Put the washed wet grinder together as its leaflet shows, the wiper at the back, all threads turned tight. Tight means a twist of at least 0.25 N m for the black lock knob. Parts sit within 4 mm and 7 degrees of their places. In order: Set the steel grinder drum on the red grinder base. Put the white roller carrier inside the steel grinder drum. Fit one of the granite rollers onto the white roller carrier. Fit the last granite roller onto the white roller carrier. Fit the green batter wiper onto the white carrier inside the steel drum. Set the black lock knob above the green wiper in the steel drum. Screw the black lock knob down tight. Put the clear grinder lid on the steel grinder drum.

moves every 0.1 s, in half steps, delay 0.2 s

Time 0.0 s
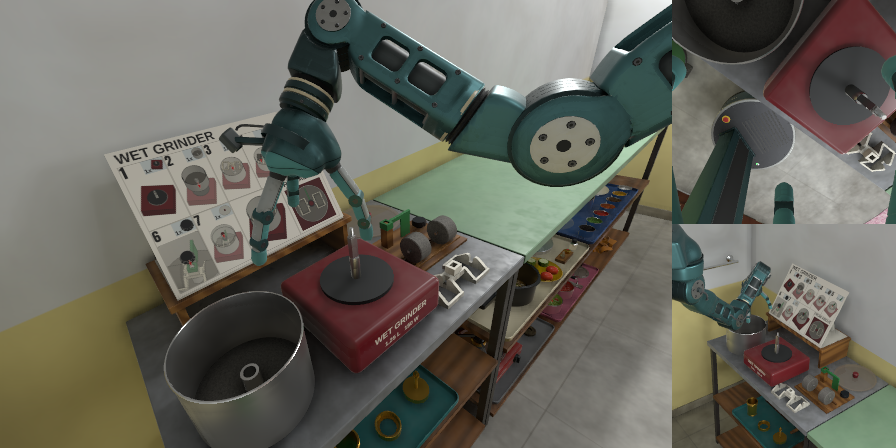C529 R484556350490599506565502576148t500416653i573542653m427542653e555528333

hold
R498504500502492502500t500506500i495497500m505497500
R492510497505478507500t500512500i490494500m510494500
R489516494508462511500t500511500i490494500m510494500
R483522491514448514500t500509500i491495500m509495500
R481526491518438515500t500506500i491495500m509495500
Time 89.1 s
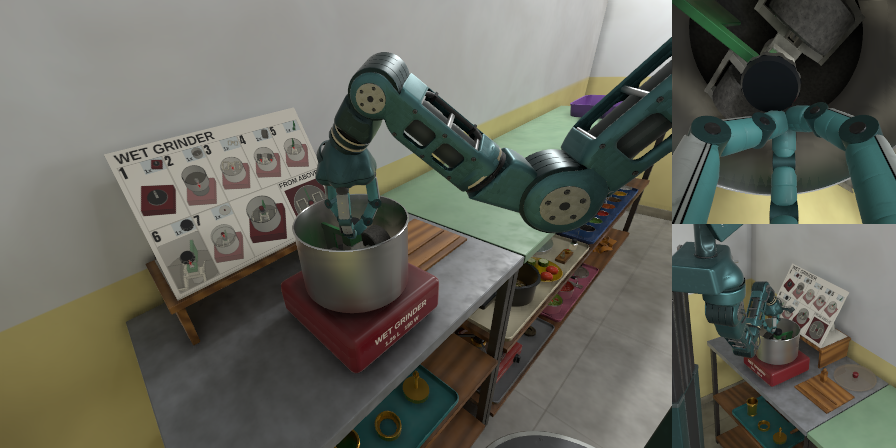C529 R494573373500600500574500433000t500494650i507504650m493504651e561549351

R554504576t500504498i495497497m509495495
R576506541t500498501i501501501m502499499
R574502492
R563508450
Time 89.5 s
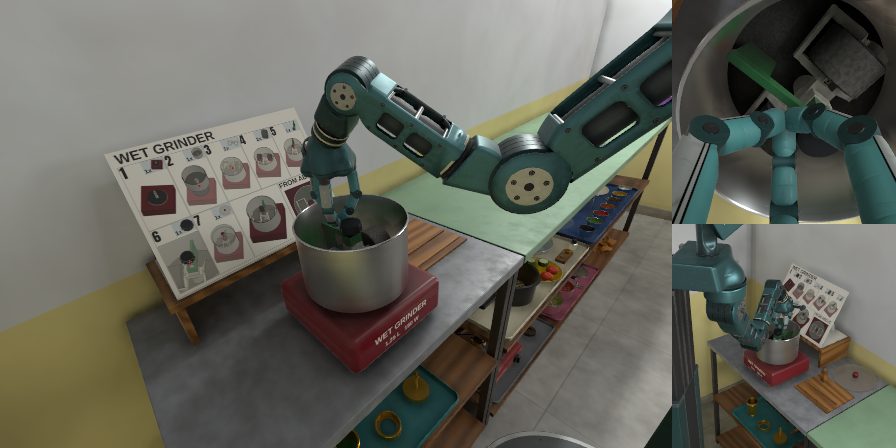C529 R496573389499600500574501433000t500493650i507504650m494504651e564550357

R530508426500500498500
R495506420
R455502438t500502499i497498498m504498498
R422500459t500503498i491495495m510494494
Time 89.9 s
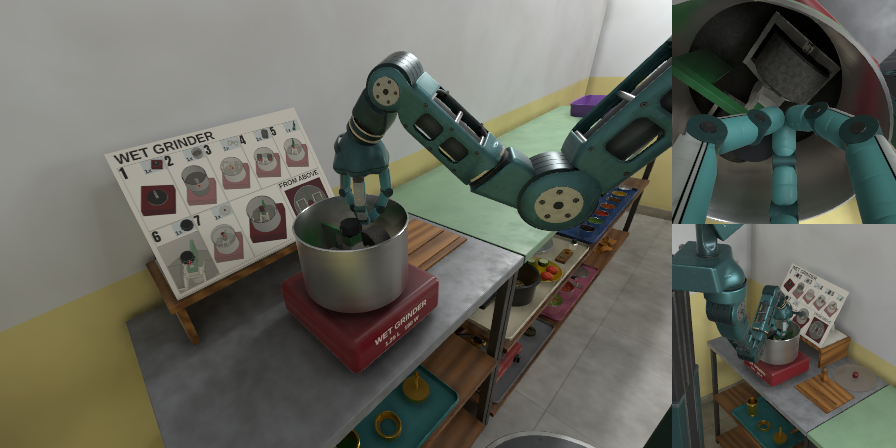C529 R507574381500600501573501432000t500493650i509505651m493504651e570556351

R411502501t500504498i488493493m513492492
R422506542
R464502573t500507497i489494493m513493492
R507504590
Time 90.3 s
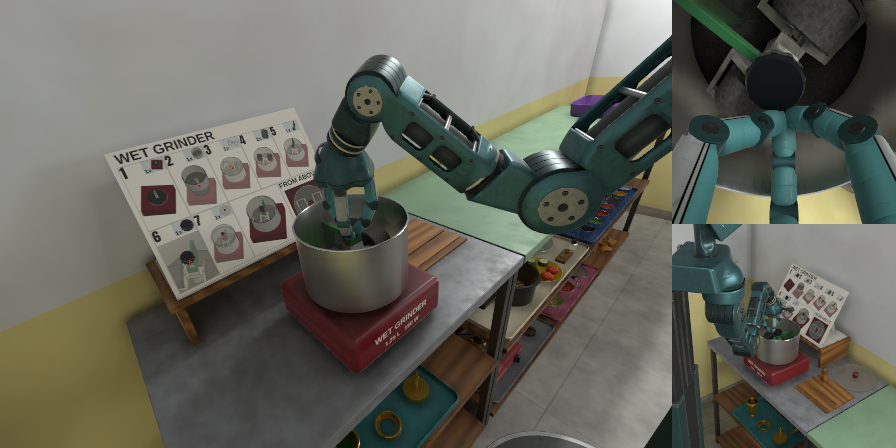C529 R494574373500600500574500433000t500493650i506504650m494504651e561549350

R550506575t500505497i495497496m509495494
R572508540t500498501i502501501m502499499
R574502494m501499499
R565506452
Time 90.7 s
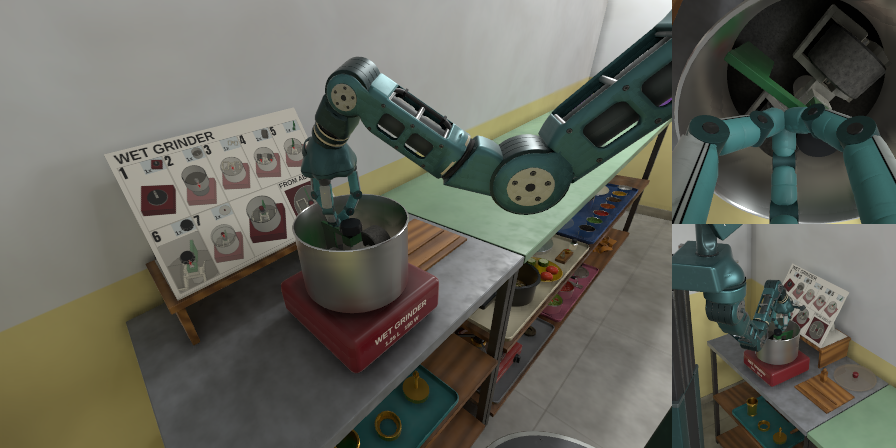C529 R496573388499600501574501432000t500493650i507504650m494503651e564550357

R533506424
R495506420t500501499
R455502438
R420500458t500501499i493496496m506496496
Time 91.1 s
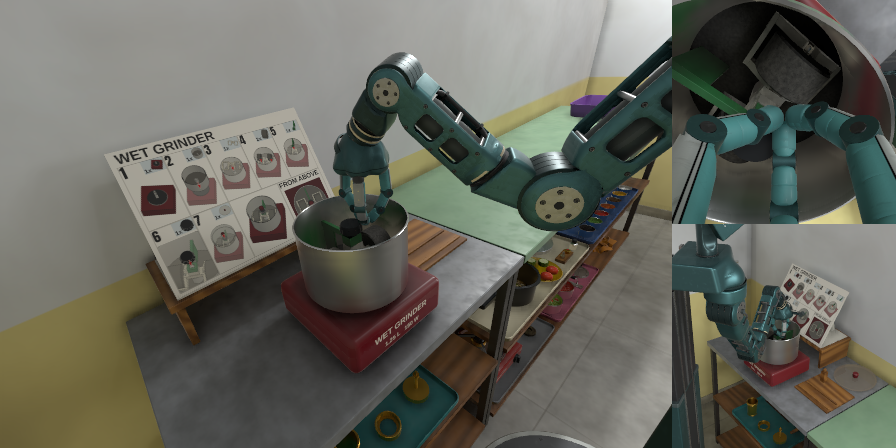C529 R507574381500600501573501432001t500492651i509505651m494504651e570556351

R411502501t500504498i488493492m513493492
R423506538t500506496i484491489m516491489
R459502542t500503498i493496496m508495495
Rt500497501i502501501m499500500
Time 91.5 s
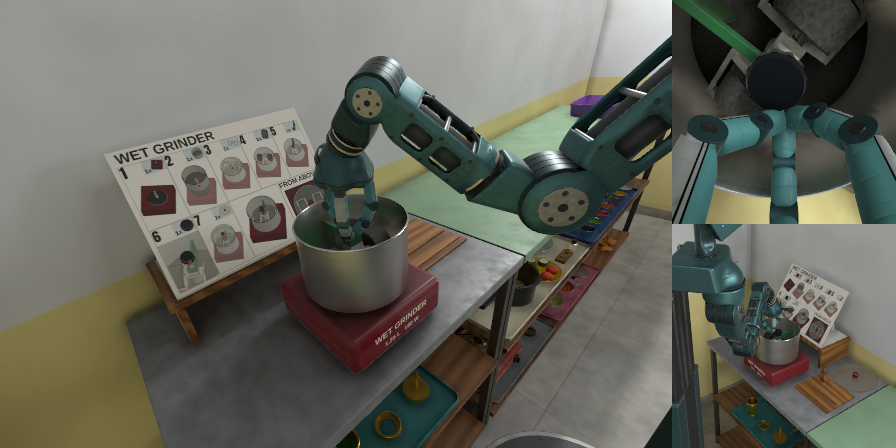C529 R494574373500600500574500433000t500493650i506504650m494504651e561549350

R505504517t500497501
R507504509i503502501
hold
R504504503
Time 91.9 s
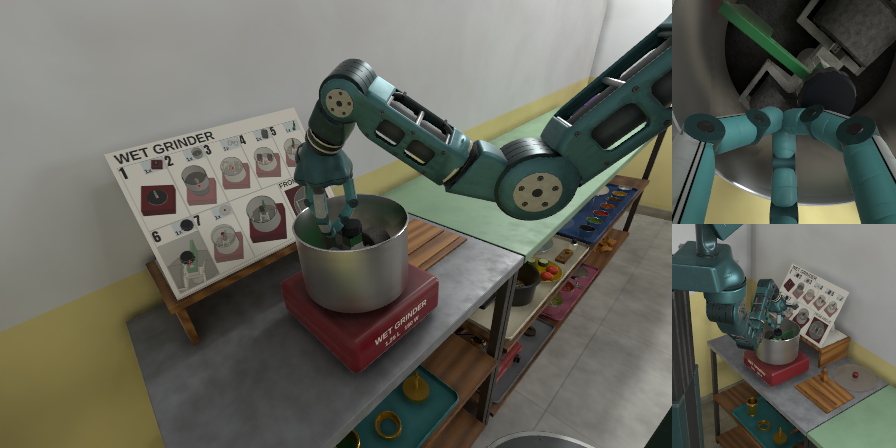C529 R490574378500600500574501433000t500490651i504502648m491505651e560548352

R504504503
hold
hold
hold
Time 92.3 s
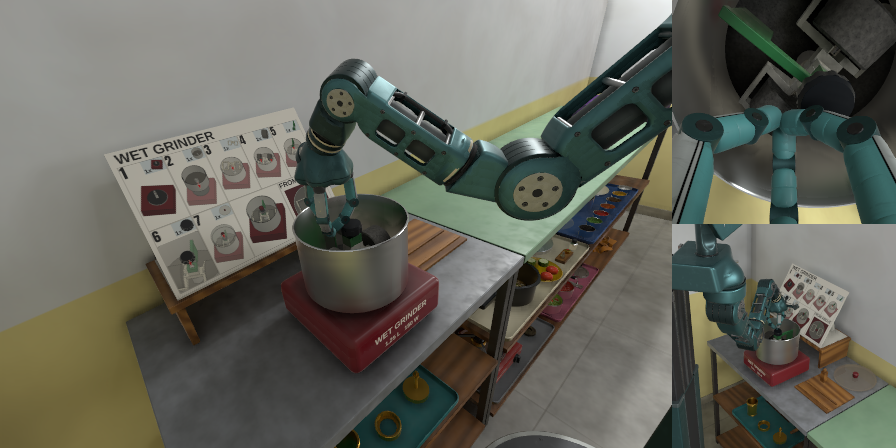C529 R490574378500600501574501433001t500489651i504503648m491505651e560548352

hold
Rt500501500m503499499
hold
Ri504502503
R500500502498498500500t500494501i509505504m496502501
R498494502498496498500t500482502i520511505m485509502
R505488505500494498500t500476501i526515504m478513501
R515484507500494500500t500481500i525515503m481511500
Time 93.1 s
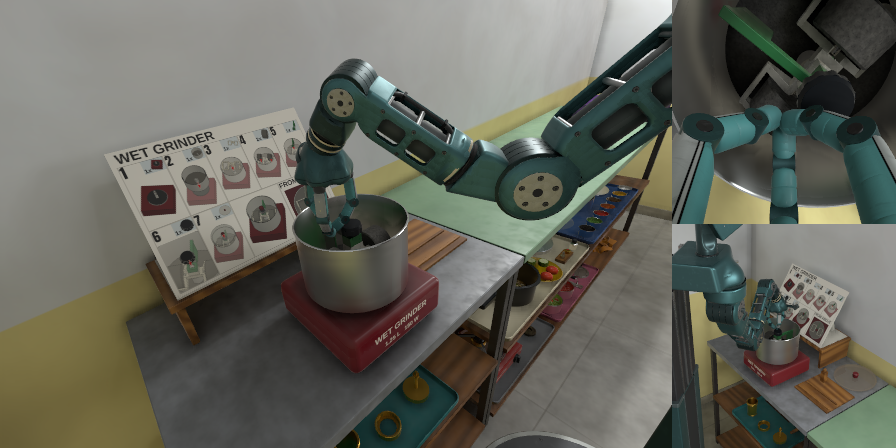C529 R490573378500600500575500434006t500486652i506503649m489506652e559547352

R529490511500496500500i524514503
R536498514498496500500t500497500i520511503
R534502516500494500500i513507501m499501500
R528502513500494500500i507504501
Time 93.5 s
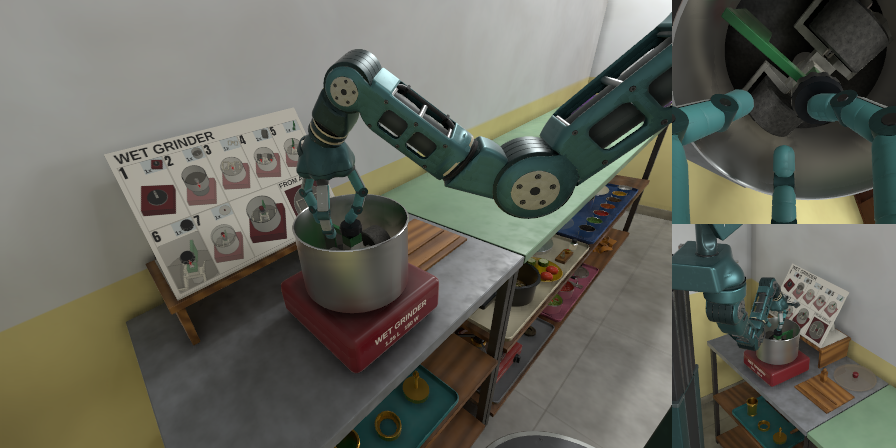C529 R493571379500600500577500436055t500464652i531518652m469518653e561549353

R519502507500494500500t500501500i495497500
R512504504500494500500i492495500
R506506503500494500500m501500500
R502506502500494500500
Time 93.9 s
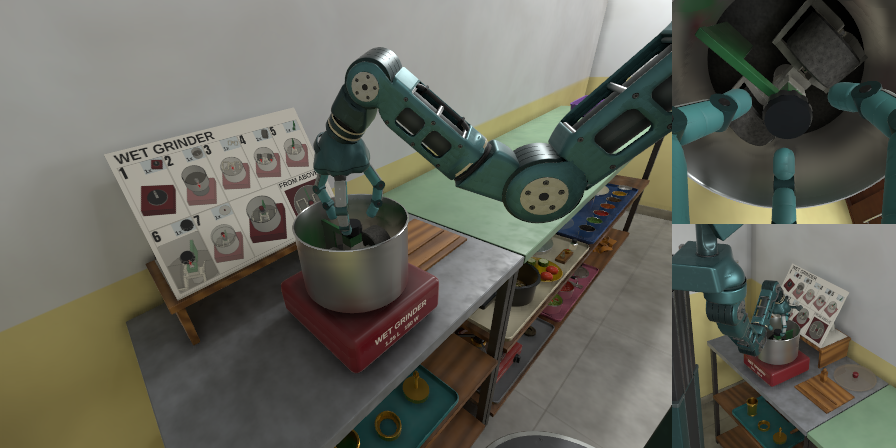C529 R499571381500600500580500440060t500464652i537521653m469518653e565552354

R502510500500494500500i498499500
R500516498500494500500
R500518500500494500500
R500516500500494500500
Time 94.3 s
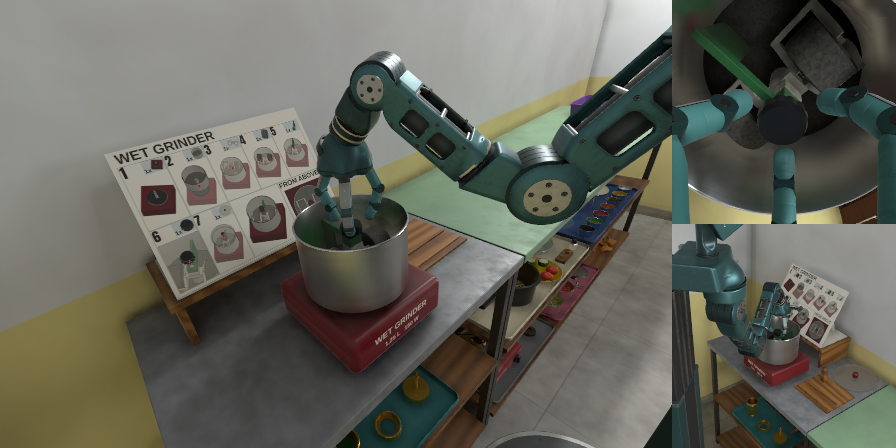C529 R499573382500600500582500443055t500464652i531518653m469518652e566552354

hold
R500504500
hold
R500500500
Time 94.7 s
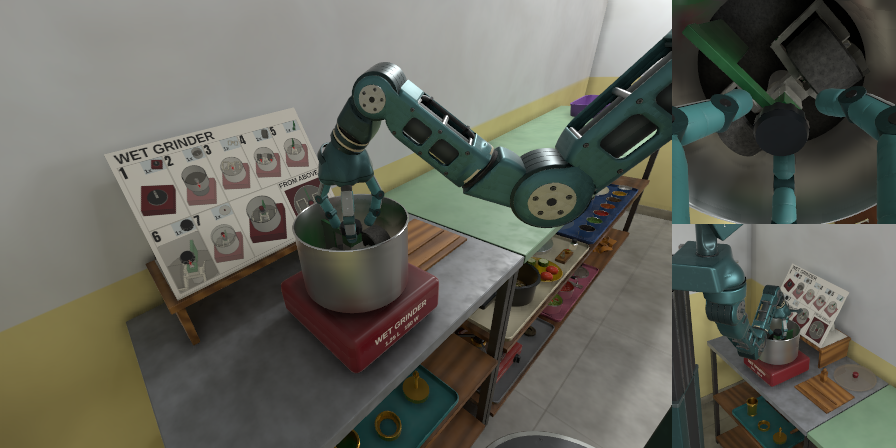C529 R499576382500600500584500446055t500464652i531518653m469518652e567553354

Rt500503500i497498500m502499500
Rt500505500i495497500m504497500
Rt500505500
Rt500505500i495497500m504497500
Rt500505500i495497500m500500499
Rt500505500i495497500m499500500
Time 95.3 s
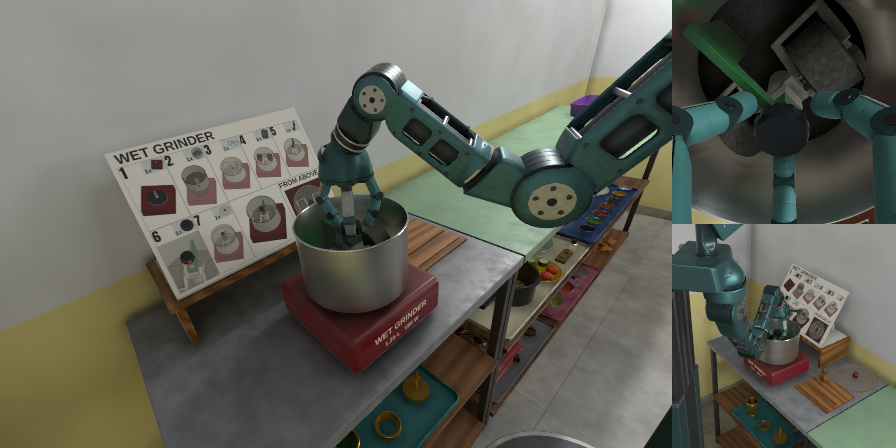C529 R499576382500600500584500446046t500470652i527515653m472516653e567553354

Rt500505500i495497500
Rt500501500i495497500
Rt500499500i495497500
Rt500507497i492495496m510494497
